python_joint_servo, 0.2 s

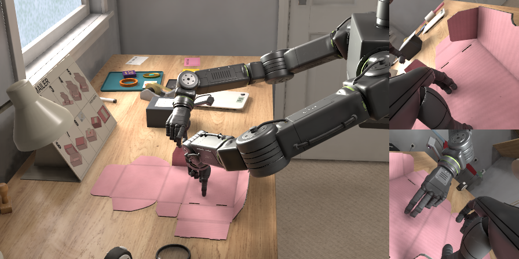R joints 57 24 -57 57 104 -66 -74, 589 -68 839, 1 26 -97, 5 96 26, 26, tips 13 13 92, 13 67 93, 5 36 64, -9 34 55, -18 33 50. L joints 67 29 -97 81 96 -37 -39, 509 27 764, 0 -1 -100, -18 98 -1, 61, tips 12 -2 104, 19 -75 105, 5 -76 105, -8 -34 55, -18 -33 49. Torso joints 702. Base. Camera 285 1382 1590, 16 -89 -43, -99 -17 -2
right.servo_j([0.989, 0.411, -0.998, 0.997, 1.823, -1.154, -1.283])
right.gripper.move(0.026)
right.move_thumb(0.013, 0.013, 0.092)
right.move_index(0.013, 0.067, 0.093)
right.move_middle(0.005, 0.036, 0.064)
right.move_ring(-0.009, 0.034, 0.055)
right.move_little(-0.018, 0.033, 0.050)
left.servo_j([1.174, 0.507, -1.692, 1.409, 1.674, -0.644, -0.673])
left.gripper.move(0.061)
left.move_thumb(0.012, -0.002, 0.104)
left.move_index(0.019, -0.075, 0.105)
left.move_middle(0.005, -0.076, 0.105)
left.move_ring(-0.008, -0.034, 0.055)
left.move_little(-0.018, -0.033, 0.049)
torso.move(0.702)
base.move(0.000, 0.000, 0.000)

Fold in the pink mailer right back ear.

right.servo_j([0.992, 0.406, -0.998, 0.984, 1.825, -1.158, -1.288])
right.gripper.move(0.057)
right.move_thumb(0.014, -0.004, 0.104)
right.move_index(0.016, 0.086, 0.104)
right.move_middle(0.004, 0.061, 0.101)
right.move_little(-0.018, 0.033, 0.049)
left.servo_j([1.157, 0.493, -1.700, 1.381, 1.675, -0.643, -0.689])
left.gripper.move(0.059)
left.move_thumb(0.012, -0.004, 0.105)
left.move_index(0.020, -0.076, 0.106)
torso.move(0.701)
